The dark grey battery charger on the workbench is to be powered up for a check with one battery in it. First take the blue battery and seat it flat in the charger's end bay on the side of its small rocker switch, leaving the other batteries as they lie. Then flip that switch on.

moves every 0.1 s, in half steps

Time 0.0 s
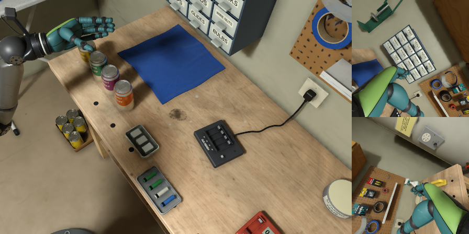C558 R526644251553486583583526451096t515488623i521606624m504606625r487607622l472604602e450722202 L457639401596492472471492405096t515512623i521394624m504394625r487393622l472396602e363716374

hold
Lm500502500
Li498500500m500519499r500511501l500502501
Li496500500m500544485r500542494l502524507
Li495500500m502556462r502564467l506554496
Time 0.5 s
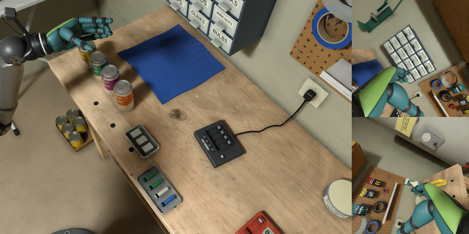C558 R526644251553486583583526451096t515488623i521606624m504606625r487607622l472604602e450722202 L457639401596492472471492405087t515512623i518395624m504426618r487421621l473409608e363716374

Lm502543456r503553448l507562468
Li498500500m502519468r502524454l504539454
Lr501504475l502513462
Lm500501494l500499484
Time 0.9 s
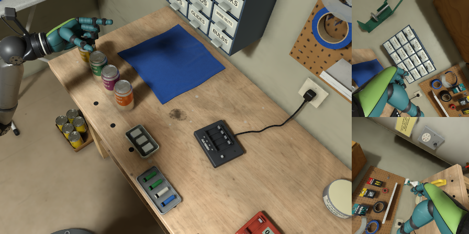C558 R526644251553486583583526451096t515488623i521606624m504606625r487607622l472604602e450722202 L457639401596492472471492405072t515512623i516395624m506456579r490460569l478461563e363716374

Li499501500m500500495r500500496l501500495
L506504496499500502500t500494501i499506501l501500497
L515510493500498504500t500489501i500511501
L531520486502496507500t500488501i500514501l500500499
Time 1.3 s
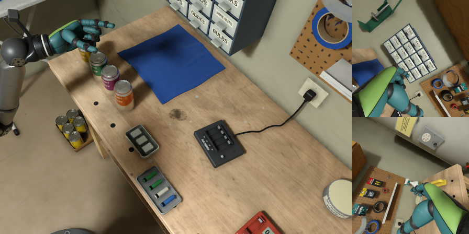C558 R526644251553486583583526451096t515488623i521606624m504606625r487607622l472604602e450722202 L459641400596494473472492404059t515504624i515404625m506456574r490460566l479461560e364716374

L544528478502494511500t500487500i500513500
L557536472501494515500t500487500i500513500
L568546466502492518500t500487500i500512500
L569550457501490520500t500486500i500513500
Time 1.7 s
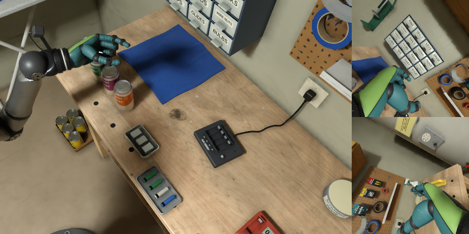C558 R526644251553486583583526451096t515488623i521606624m504606625r487607622l472604602e450722202 L473651393597506478478490403036t515489624i515420625m506456574r490460566l479461560e373717371

L566552450501490522500t500488500i500512500
L558554441502490522500t500490500i500512500e549508471
L547554432503490520500t500492500i500512500e542510467
L536554426503490520500t500491500i500505500e541512458
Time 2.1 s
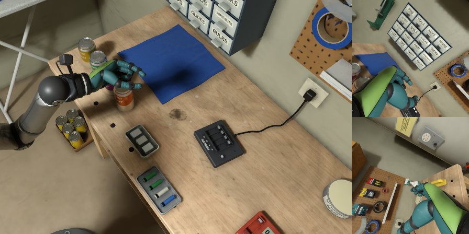C558 R526644251553486583583526451096t515488623i521606624m504606625r487607622l472604602e450722202 L484663380596522486488489401017t515477624i515434625m506456574r490460566l479461560e384720364

L531554422501492522500t500491500i500505500e539512453
L524554419501492522500t500497499i500505499e535512451
L520556418502490522500t501488496i502516495m500500497r500500498l500499498e528504472
L514558418502490522500t500499500i500501500m501500500r500500501l501500500e524494494
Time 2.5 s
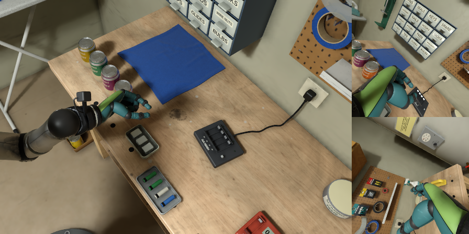C558 R526644251553485583583526451096t515488623i521606624m504606625r487607622l472604602e450722202 L489675365593536492496489401006t515470623i516441624m506456574r490460565l478461559e391722355

L508558420502490522500t500491498i501507498m500500499r500500499l501500499e525490503
L505560419502490524500t499505502i498492503m500500502r500500501l500500501e530496483
L506560421502490524500t500499500i500501500m500500501e530504460
L510564422500492523500t500504502i499494502m500500501l500500501e528508447
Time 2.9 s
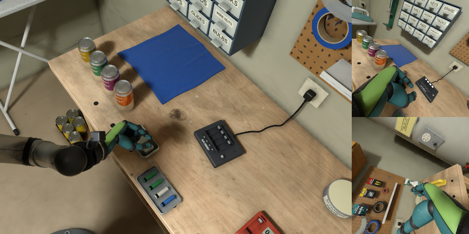C558 R526644251553486583583526451096t515488623i521606624m504606625r487607622l472604602e450722202 L490690346585553501507491401003t515467623i516441625m506456574r490460566l478461559e397721351

L512566421502492524500e528506442
L516566427502490524500e529502440
L520566429502490524500e530500441
L521566431501492522500e534492459
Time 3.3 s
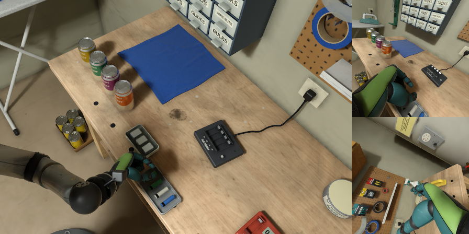C558 R526644251553486583583526451096t515488623i521606624m504606625r487607622l472604602e450722202 L494706330574567507515494401006t515469625i515438626m506456574r490460566l479461560e403722339

L523568432501492520500e542480486
L523564444500496517500e544474503
L522558453499498515500e537476505
L517544466498500510500e525484501
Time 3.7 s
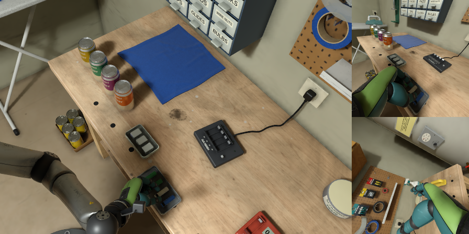C558 R526644251553486583583526451096t515488623i521606624m504606625r487607622l472604602e450722202 L498719318565575510520496402006t515469625i515438626m506456574r490460566l479461560e412717337

L511530476498502506500e517490500
L507516488499502504500e508494501
L504506495e504498501
hold
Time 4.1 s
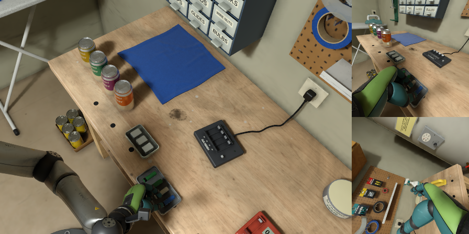C558 R526644251553485583583526451096t515488623i521606624m504606625r487607622l472604602e450722202 L499722316564577509519496402006t515469625i515438626m506456574r490460566l479461560e414716337

hold
L500500500
L502506501500496500500
L506512500499490502500
L513516500499486502500e506502468
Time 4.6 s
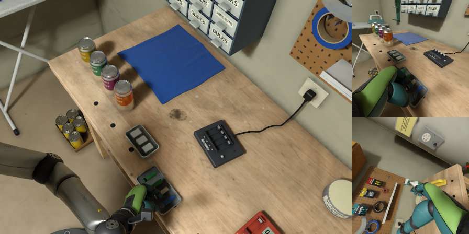C558 R526644251553486583583526451096t515488623i521606624m504606625r487607622l472604602e450722202 L500724316563577512524496403006t515469625i515438626m506456574r490460566l479461560e415716335

L515518499499484502500e505502463
L511518500499488502500e505498474
L506518500499492502500e506496489
L506518502e506496502
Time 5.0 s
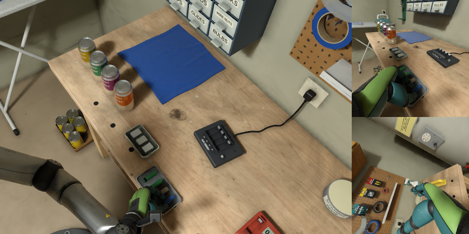C558 R526644251553486583583526451096t515488623i521606624m504606625r487607622l472604602e450722202 L502728316560578516531496405006t515469625i515438626m506456574r490460566l479461560e416716330

L506516502500498500500e505496508
L505516504e505496510
L505514504e504496512
L502510501e502498507
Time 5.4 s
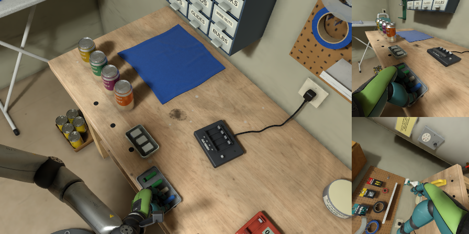C558 R526644251553485583583526451096t515488623i521606624m504606625r487607622l472604602e450722202 L504731317560578517532496405006t515469625i515439626m506456574r490460566l479461560e417714332

hold
hold
L500502500
hold
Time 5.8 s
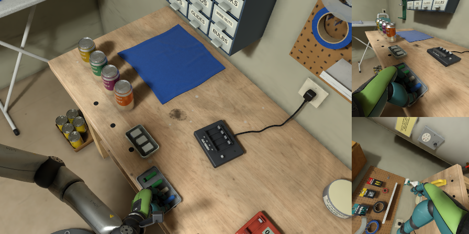C558 R526644251553485583583526451096t515488623i521606624m504606625r487607622l472604602e450722202 L504731317560578517532496405006t515469625i516439626m506456574r490460566l479461560e417714332

Li500499500
Lt500495500i500503500
Lt500493500i500505500
hold
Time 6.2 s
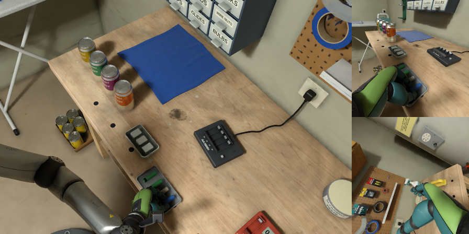C558 R526644251553485583583526451096t515488623i521606624m504606625r487607622l472604602e450722202 L503731317560578517532496405004t515466625i516439626m506456574r490460566l479461560e417714332

Lt500496499i500504499
Lt501492496i502509496m500500498r500500498l500500498
Lt501486494i502514494m500500497r500500497l501500497
Lt501485495i502514495
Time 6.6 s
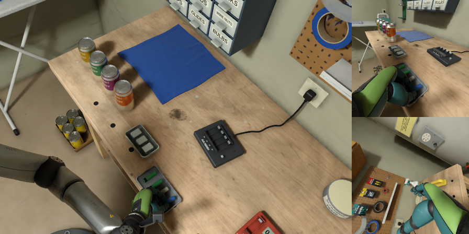C558 R526644251553486583583526451096t515488623i521606624m504606625r487607622l472604602e450722202 L504731317560578517532496405001t515465624i516442625m506456572r490460564l479461558e417714332

Lt500490497i501509497m500500497r500500497l501499497
L500498500t500494499i501505499m500500497r500500497
L500490500t501493498i501507498m500500497l500500498
L502478501t501494498i501506498m500500497r500500497l500500498
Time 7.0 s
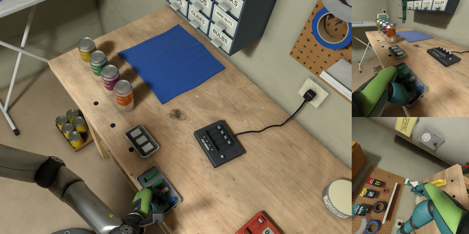C558 R526644251553486583583526451096t515488623i521606624m504606625r487607622l472604602e450722202 L503730317560578517532496405000t515463624i516444625m507456569r490460561l479460555e417714332

L505464504t501494498m500500497l500500498e502502484
L511458510501500498500m500500497r500499498l500499498e501502479
L523456524501500496500t500497499i500502499m500500497e519484505
L537462537503500497500t499503502i499496502m500500508r500500507l500501506e534468534
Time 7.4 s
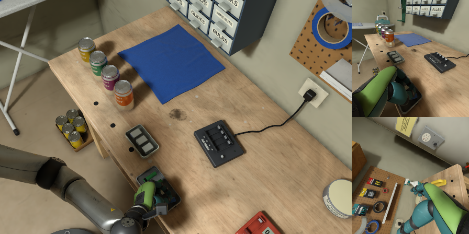C558 R526644251553485583583526451096t515488623i521606624m504606625r487607622l472604602e450722202 L507721320561577517532496405000t516459623i517447623m507456565r490459558l478459553e419713331

L527480529t499501502i499498502e526474529
L509494510501500498500t500500502i500499502e508490512
Lt500496500i500503500
Lt500496500i501505500
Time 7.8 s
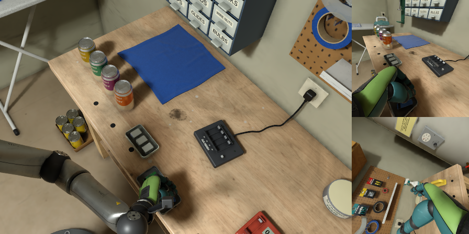C558 R526644251553486583583526451096t515488623i521606624m504606625r487607622l472604602e450722202 L510719323562576518532496405000t515459625i516445626m507456574r490460566l478461559e422710334

L499502497499502502500t500505500i500496500
L492506493500504504500t500509500i499493500
L488512487503506510500i499491500e492510488
L484518479504510512500i499495500e487516478
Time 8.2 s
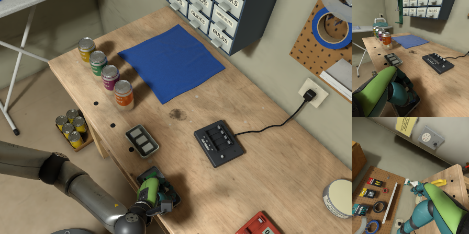C558 R526644251553486583583526451096t515488623i521606624m504606625r487607622l472604602e450722202 L508721321559579516528499404004t515467625i516439626m507456575r490460566l478461559e421711334

L483522477504510512500e483516477
L484520481503508510500e487512484
L488520487502506507500
L490522492
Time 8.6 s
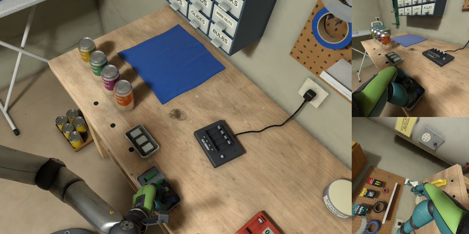C558 R526644251553485583583526451096t515488623i521606624m504606625r487607622l472604602e450722202 L505725317555582515523502403005t515468625i515439626m507456575r490460566l478461559e418714330

L492524497501500503500e497502509
L496520499e501496513
L499514502500500500500e503496514
L500512500e502496511
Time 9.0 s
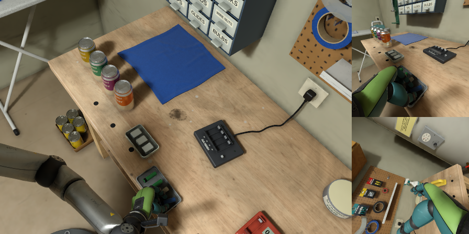C558 R526644251553485583583526451096t515488623i521606624m504606625r487607622l472604602e450722202 L504730317554583515523503403006t515468625i515439626m507456575r490460566l478461559e418714332

L500510500e503496510
hold
hold
Lt500498500i500502500
Lt500494500i501506500
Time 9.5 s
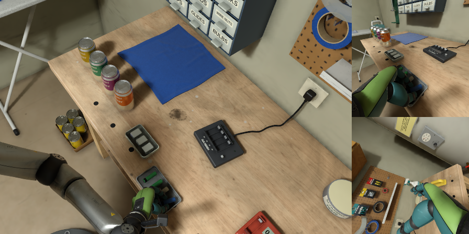C558 R526644251553485583583526451096t515488623i521606624m504606625r487607622l472604602e450722202 L504731317554583515523503403005t515467625i515439626m507456575r490460566l478461559e418713334

hold
Lt499498500i500502500
Lt500494498i501506498m500501499
L502502501t501489496i502512496m500500497r500500497l501500498
Lt501485494i503515494
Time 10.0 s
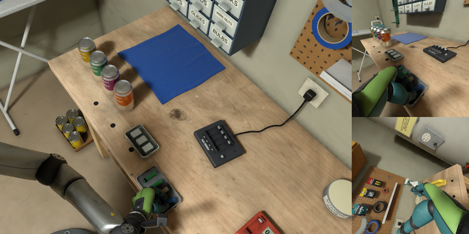C558 R526644251553485583583526451096t515488623i521606624m504606625r487607622l472604602e450722202 L504731317554583515523503403001t516465625i516442626m507456574r490460565l478461559e418713334

Lm500500497r500500497l501499497
L500500500t501484495i502516494m500500497r500500497l501500497
L500492500m500500497r500500497
L500480500m500500497r500500497l500500498e498504489
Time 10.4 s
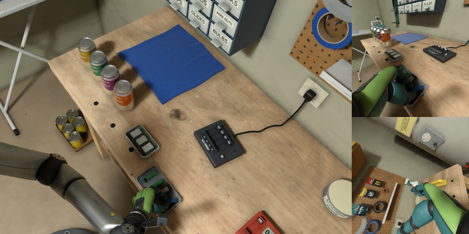C558 R526644251553486583583526451096t515488623i521606624m504606625r487607622l472604602e450722202 L504731317554583515523503403000t515464624i516442626m507456570r490460561l479461555e419713334

L503466503e496506477
L506458507m500500497r500499497l500500498e500504472
L520458520501498498500e515488495
L536460535502496494500t503485495m500500497l500499498e533470527
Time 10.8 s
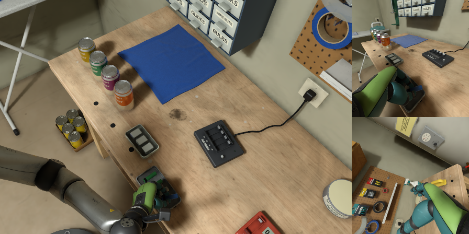C558 R526644251553485583583526451096t515488623i521606624m504606625r487607622l472604602e450722202 L505724318554583515523502403000t515464624i516442626m507456567r490460559l479460554e419713330

L553474554503496491500e541456551
L564490564503494491500m500500497r499499499l500499499e542448560
L566498569504492489500e542442560
L567498567504494489500e540438553
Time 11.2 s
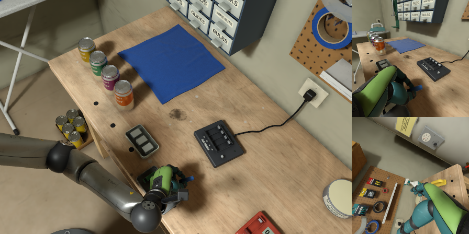C558 R526644251553486583583526451096t515488623i521606624m504606625r487607622l472604602e450722202 L517719330558579519527503404000t515464625i516442626m507456564r490459557l479459552e428702342

L570498571502494488500m500499499r500499499l500499499e539434544
L570500571502492488500e537432533
L570500571502492488500e537430522
L567500567503494491500e537432509
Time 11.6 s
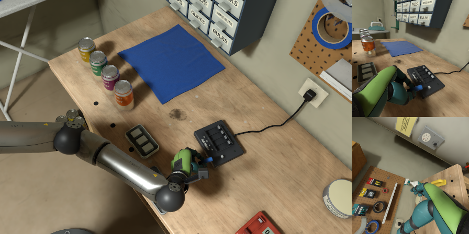C558 R526644251553486583583526451096t515488623i521606624m504606625r487607622l472604602e450722202 L534719348564572526534503406001t515464625i516442626m507455563r490458556l478458551e437687349

L561500561503494491500e534438495
L551500551502496490500e528450483
L544504542500498494500e522466474
L536510535e518480464
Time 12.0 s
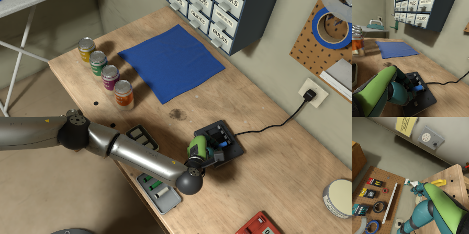C558 R526644251553486583583526451096t515488623i521606624m504606625r487607622l472604602e451722202 L546719360568567530538502408001t515464625i516442626m507455563r490458556l478458551e443676345

L526514522500500500500e514488462
L518514515
L509510505
hold
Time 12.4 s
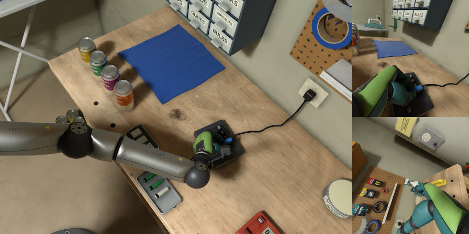C558 R526644251553485583583526451096t515488623i521606624m504606625r487607622l472604602e450722202 L550721364568567530539502408001t515464625i516442626m507455563r490458556l478458551e446674339

L501502498
hold
hold
L498502499498498499500
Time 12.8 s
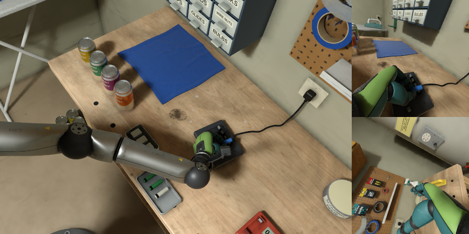C558 R526644251553485583583526451096t515488623i521606624m504606625r487607622l472604602e450722202 L550721364568567530539502408001t515464625i516442626m507455563r490458556l478458551e446674339

hold
L498504499496496499500
L498504499497496497500
L500504500497496497500
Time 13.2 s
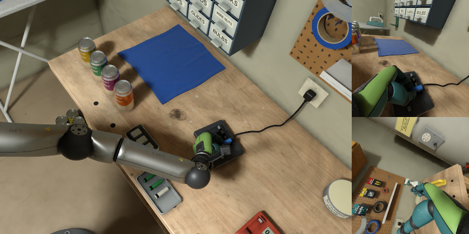C558 R526644251553486583583526451096t515488623i521606624m504606625r487607622l472604602e450722202 L550722364568567530541499409001t515464625i516442626m507455563r490458556l478458551e446674338

L500502500496496499500
L499502497494496498500
L498502499494496498500
L498504499496496499500
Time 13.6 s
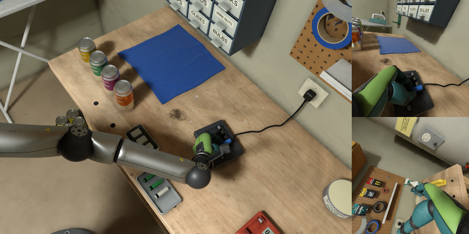C558 R526644251553486583583526451096t515488623i521606624m504606625r487607622l472604602e450722202 L550723364568567530544495410001t515464625i516442626m507455563r490458556l478458551e446674337

L498506499
L498508499
L497510501
L499512497
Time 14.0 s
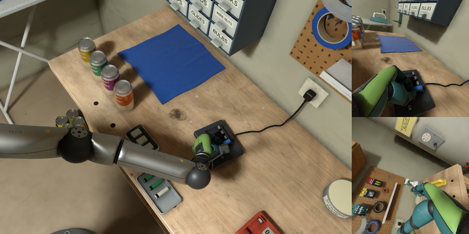C558 R526644251553486583583526451096t515488623i521606624m504606625r487607622l472604602e450722202 L549724364568567530545495411001t515464625i516442626m507455563r490458556l478458551e446674336

L499512497
hold
hold
Lt503488496i502511496r500499500
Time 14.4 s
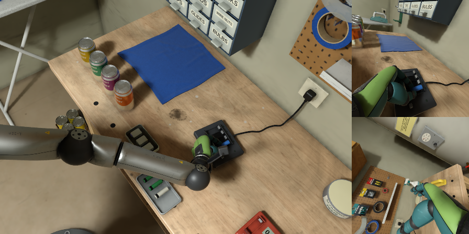C558 R526644251553485583583526451096t515488623i521606624m504606625r487607622l472604602e450722202 L549726363568567530545495411001t515464625i516442626m507455563r490458556l478458551e446675335

Lt501496499i501504499
Lt500501500i500499500r500501500
Lt500501500i500499500r500501500
Lt500502500i500498500
